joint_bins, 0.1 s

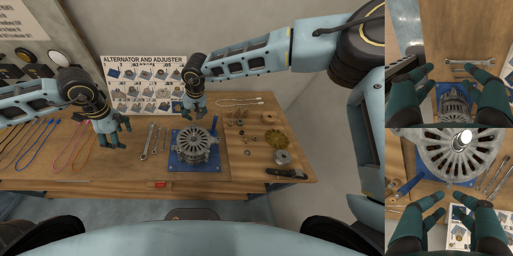R joints 119 8 -125 90 -67 58 148, 498 -2 156, 17 3 -99, -20 98 0, 14, tips 19 -15 131, 19 15 131, -19 15 131, -19 -15 131. L joints 108 73 -108 128 -86 86 54, 379 260 164, 0 0 -100, 100 0 0, 55, tips 19 35 132, 19 -36 131, -19 -35 131, -19 35 131. Torso joints 739. Base. Head 0 54. Camera 127 2 577, 58 0 -81, 0 -100 0

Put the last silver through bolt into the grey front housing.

130 131 130 129 128 130 119 49 128 128 128 128 128 128 128 128 128 128 128 128 128 128 128 128 128 128 128 125 128 128 128 128 128 128 128 128 128 128 128 128 128 128 128 128 128 128
